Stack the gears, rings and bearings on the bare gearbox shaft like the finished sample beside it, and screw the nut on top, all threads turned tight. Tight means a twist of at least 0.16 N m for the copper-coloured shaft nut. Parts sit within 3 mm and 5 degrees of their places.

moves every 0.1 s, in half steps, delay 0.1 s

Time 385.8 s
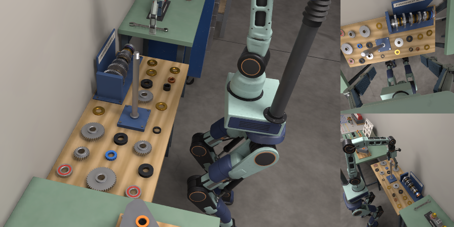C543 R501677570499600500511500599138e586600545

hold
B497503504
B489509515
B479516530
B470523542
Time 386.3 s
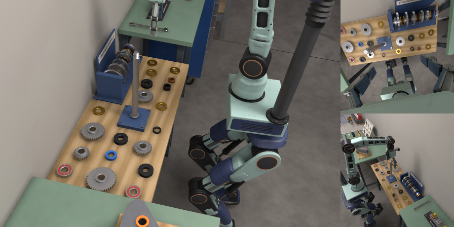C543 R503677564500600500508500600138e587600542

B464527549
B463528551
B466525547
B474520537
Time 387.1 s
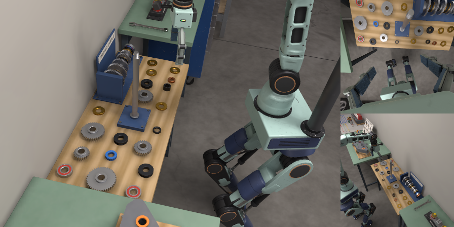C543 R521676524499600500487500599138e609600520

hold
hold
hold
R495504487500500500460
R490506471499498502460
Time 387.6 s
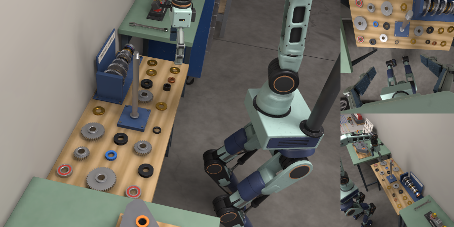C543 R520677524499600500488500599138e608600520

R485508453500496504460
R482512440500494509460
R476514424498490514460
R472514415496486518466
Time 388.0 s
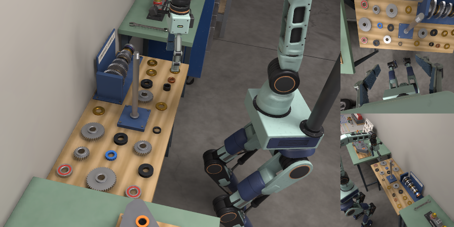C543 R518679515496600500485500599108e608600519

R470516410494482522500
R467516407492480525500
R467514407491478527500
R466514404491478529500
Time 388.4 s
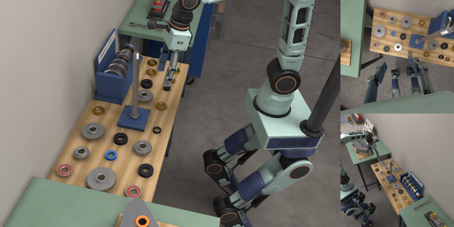C543 R511682495481598495472500596074e609600517

R467514402489478528500
R468514405488478525500
R466514404486478524500
R466514404486478524500
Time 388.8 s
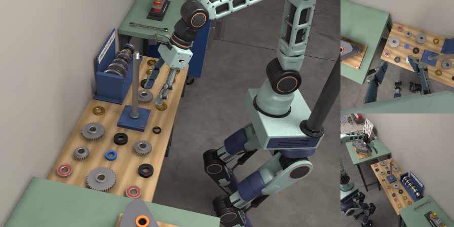C543 R504685474464592483457499590074e609600516

R467510407488482521500
R471510413490486517500
R475508428492488512500
R479506441494492508500
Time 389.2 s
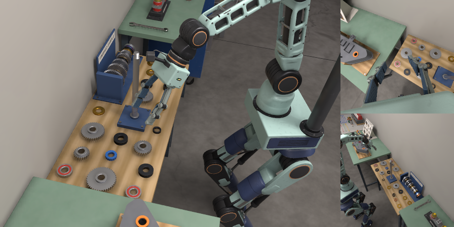C543 R497688454454584470445499584074e603601514

R483504456
R490504471
R494502486
hold
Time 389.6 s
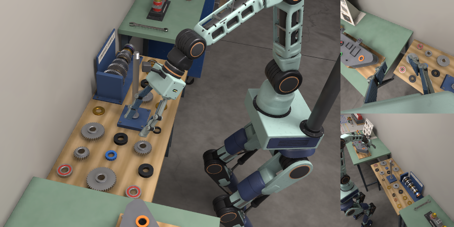C543 R493689444452581467442500582074e597602511

hold
hold
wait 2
R499500502
hold
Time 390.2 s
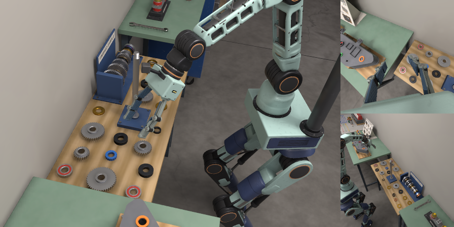C543 R493689443452581466442500582074e597603511

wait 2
R500502500
R500508500e499508502
R500516500e499516502
R500524500e502524501
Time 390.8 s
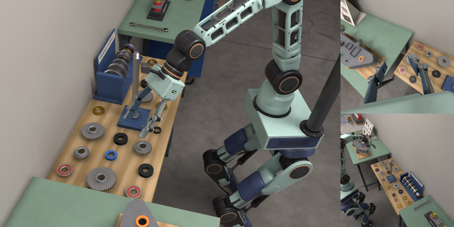C543 R493690443452581466442500582074e597603511

R500530500e502532501
R500540500e500540500
R500546500e500542500
R501552498e498542499
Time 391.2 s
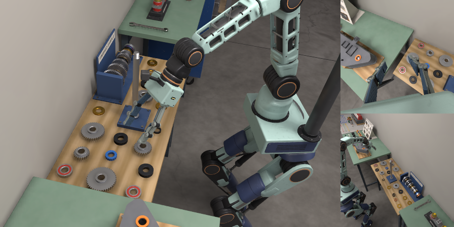C543 R493697444452581466443500582074e597610511

R500550500e497542501
R500540500e500540500
R500538500e502540501
R500538500e502540501
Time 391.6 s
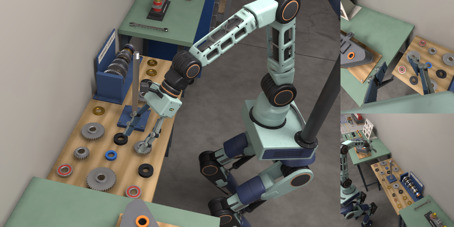C543 R493707444452581466443500582074e596619511

R500542500e500540500
R500538500e500540500
R500540500e500540500
R500540500e500540500
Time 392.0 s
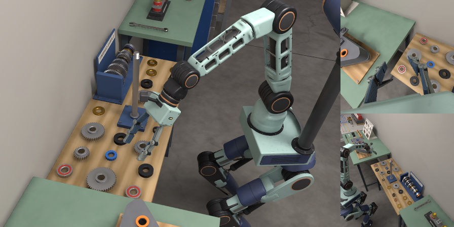C543 R493716443452581466442500582074e596628511

R500538500e500538500
R500538500e502540501
R500540500e500540500
R500540500e500540500
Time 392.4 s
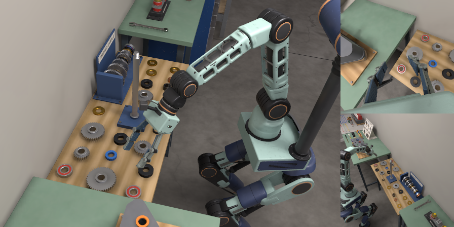C543 R493725444452581466442500582074e596637511

R500540500e500540500
R500536500e502540501
R500538500e502540501
R500542500e500542500
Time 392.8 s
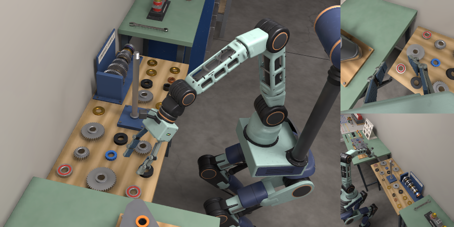C543 R493733443452581466442500582074e596646511

R500542500e500542500
R500542500e500542500
R500542500e500542500
R500542500e500542500
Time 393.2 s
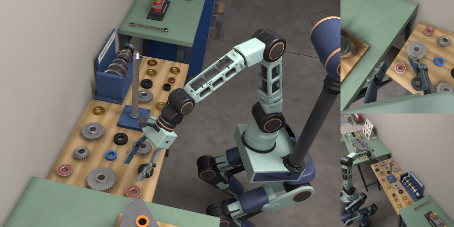C543 R493743443452581466442500582074e596655511

R500542500e500542500
R500542500e500540500
R500540500e500540500
R500538500e502540501
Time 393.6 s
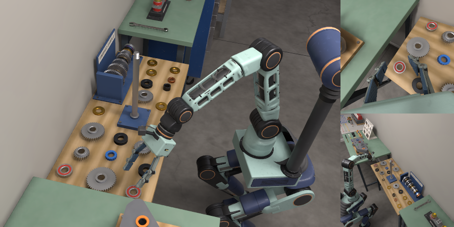C543 R493752444452581466442500582074e596664511

R500538500e502542501
R500532500e504540502
R500524500e504534502
R500516500e502522501
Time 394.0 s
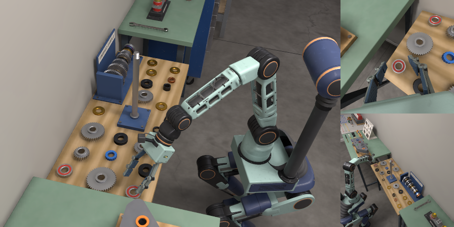C543 R493761443452581466442500582074e597675511

R500510500e500508500
R500504500e500502500
hold
hold
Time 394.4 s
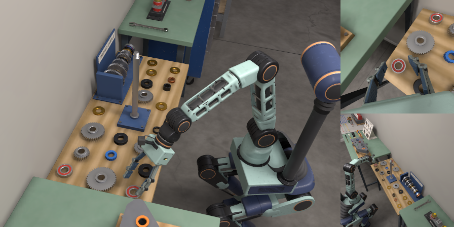C543 R493762443452581466442500582074e597676511

R500504500
R501518498
R500532496
R500538496500498500500
R501536498
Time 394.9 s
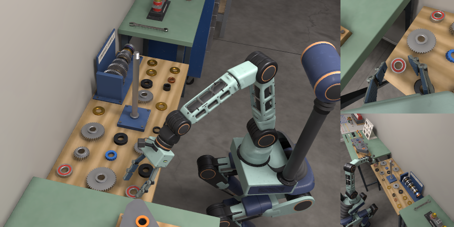C543 R493766443452581467443500582074e595677511

R502530501
R502520501
R500508500
hold
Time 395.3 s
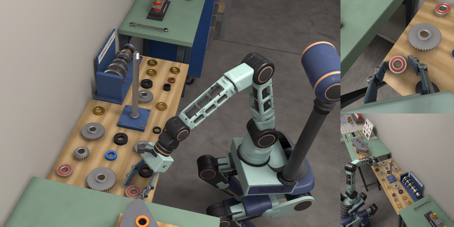C543 R493772443452581466442500581074e593678510

hold
R500500500500500500474
hold
hold
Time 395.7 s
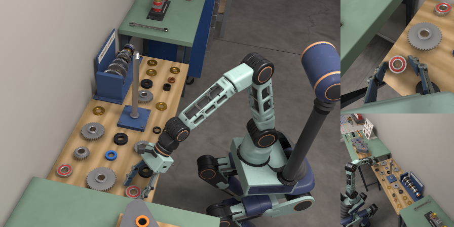C543 R493773443452581466442500581072e593678510

hold
hold
hold
hold
Re507498490
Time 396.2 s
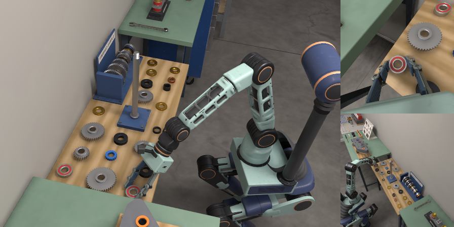C543 R493773443452581466442500581055e593678510

Re510498483
Re511498481
Re511498481
Re511498481
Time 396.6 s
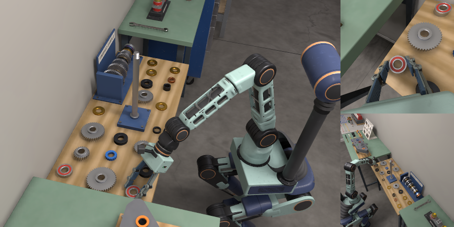C543 R493773443452581466442500581055e595677506

Re511500481
R500498500e511500481
Re511500481
Re511500481
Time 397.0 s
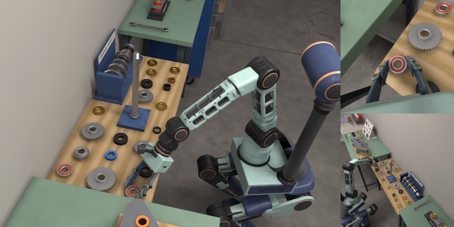C543 R493773443452581466442500581055e597677503

Re511502481
R500498500497500501500e512502479
R499494502e512500484
R500482504
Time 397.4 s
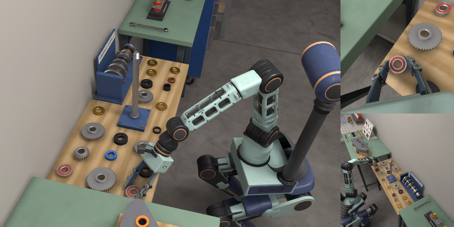C543 R493773443452581465442500581055e599678499

R499468511500502500500
R499452521500506500500
R500440533500508500500
R499426544500510500500
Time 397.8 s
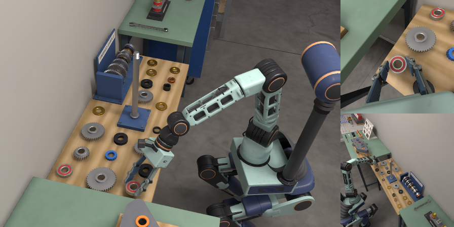C543 R493765446451581466444500583055e604676502

R497418556500512500500
R496416563500514500500
R497416567500518500500
R497418570502520501500
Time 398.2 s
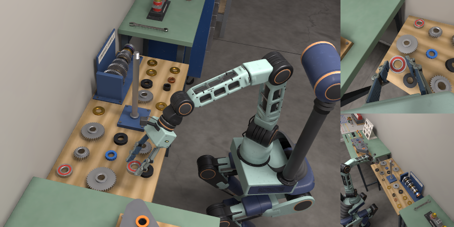C543 R493749457449581470451500587055e609674509

R497416570502520501500
R497416572500522500500
R497418572500522500500
R497420572500522500500
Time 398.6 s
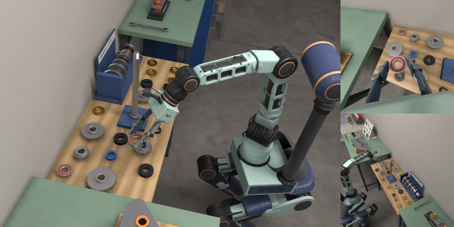C543 R492730472445581479465500594055e614673516

R497420572500522500500
R497422572500522500500
R496422573500522500500
R497420576502524501500
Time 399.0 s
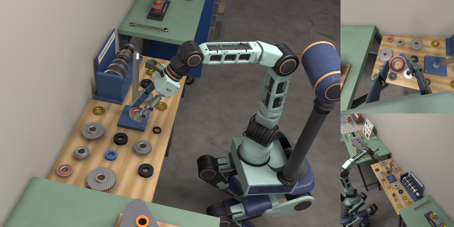C543 R492713488442581488481500598055e616673519

R495424575502522501500
R495424580500522500500
R493430579500520500500
R493430583502518501500
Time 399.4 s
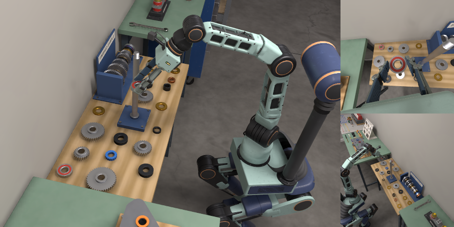C543 R491696506441581498498500600055e613673517

R491436587502516501500e454508471
R487450587499514502500
R485466582501512503500
R485482577502510501500
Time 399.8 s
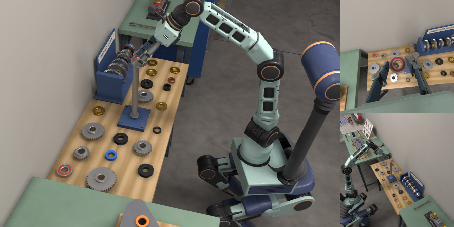C543 R489683524442581505510501600055e603675512

R487494560502506501500
R489502546502504501500
R495504529
hold
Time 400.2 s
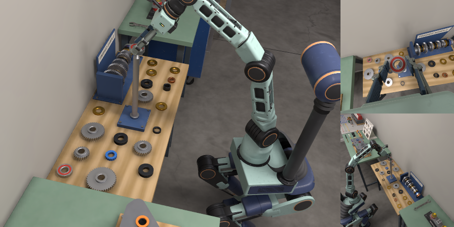C543 R487681538442581509515500599055e596676513

R499500502
hold
hold
R501510498
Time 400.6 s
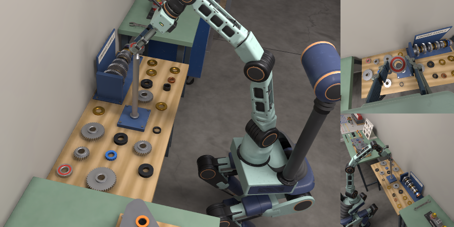C543 R486681540442581509515500599055e595677513

R501520498
R503524499
R503522499
R500524500
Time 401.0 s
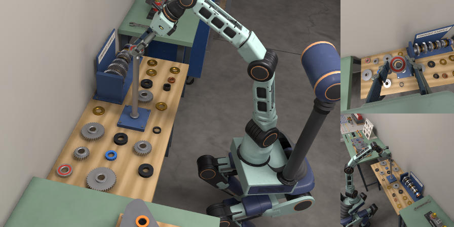C543 R486685540442581509515500599055e599675513

R500522500
R500522500
R502524501
R501532498
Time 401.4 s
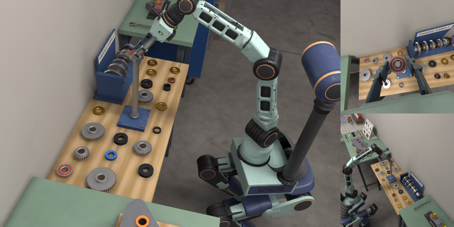C543 R486690540442581509515500599055e603675514

R501542498
R502552501
R502566501
R500580500
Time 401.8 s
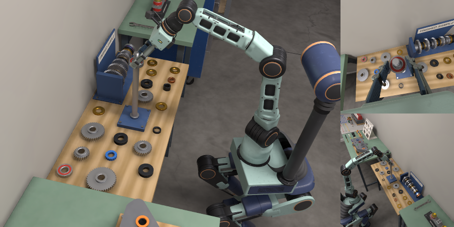C543 R486699540442581509515500599055e608673517

R501588498
R501596498
R502598501
R503594499
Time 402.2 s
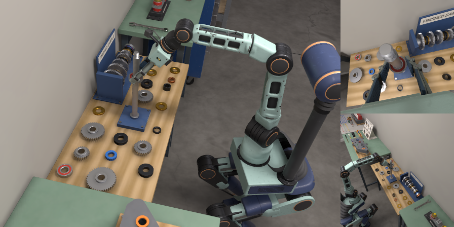C543 R486719540441580509515500599056e614673520

R503596499
R500596500
R502596501
R503592499
